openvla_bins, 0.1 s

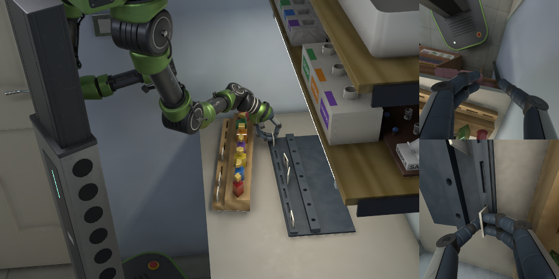R 226 -9 2148, 36 74 56, -93 32 17, 0, tips 0 -17 146, 12 -2 140, -12 -2 139. L -157 -106 2154, 5 81 58, -20 -56 80, 31, tips 0 25 146, 12 -23 147, -12 -24 147. Base. Camera 2108, -5 -81 -59

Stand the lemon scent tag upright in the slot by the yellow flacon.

128 128 128 128 128 128 0 128 128 128 128 128 128 128 128 128 128 128 128 128 128 128 64 128 128 128 128 128 128 128 128 128 128 128 128
